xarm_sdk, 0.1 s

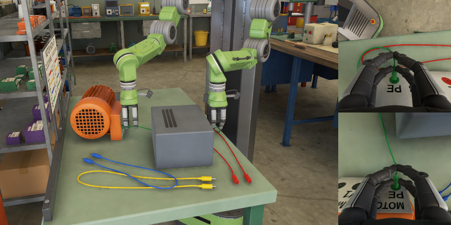R 586 -123 54, -1 2 -100, 79 61 0, 0, tips 18 -1 146, 18 9 147, -18 14 146, -18 -8 145. L 423 164 52, -1 0 -100, 76 65 -1, 0, tips 19 2 147, 18 -8 148, -18 -10 146, -18 9 147. Base. Camera 1442 639 558, -77 -52 -37, -56 83 -1
right.set_servo_cartesian([586.0, -123.2, 54.1, -180.0, -1.2, 127.7])
right.set_gripper_position(0)
right.move_thumb(18.0, -1.1, 146.3)
right.move_index(18.4, 9.0, 146.5)
right.move_middle(-18.4, 14.0, 145.6)
right.move_ring(-18.4, -7.9, 145.0)
left.set_servo_cartesian([422.8, 163.5, 52.4, -179.7, -0.5, 130.3])
left.set_gripper_position(0)
left.move_thumb(19.1, 2.0, 147.3)
left.move_index(18.4, -8.3, 148.2)
left.move_middle(-18.4, -9.5, 146.0)
left.move_ring(-18.4, 8.9, 146.9)
base.move(0.0, 0.0, 0.0)

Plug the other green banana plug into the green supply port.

right.set_servo_cartesian([585.6, -121.6, 54.4, -180.0, -1.5, 127.7])
right.move_thumb(18.2, 28.1, 125.8)
right.move_index(18.4, -32.7, 115.7)
right.move_middle(-18.4, -25.6, 119.7)
right.move_ring(-18.4, 29.3, 118.3)
left.set_servo_cartesian([428.8, 157.5, 54.7, -179.7, 0.0, 130.2])
left.move_thumb(18.1, -14.0, 138.9)
left.move_index(18.4, 15.7, 135.2)
left.move_middle(-18.4, 8.9, 137.0)
left.move_ring(-18.4, -12.1, 135.9)
base.move(0.1, -0.2, 0.0)
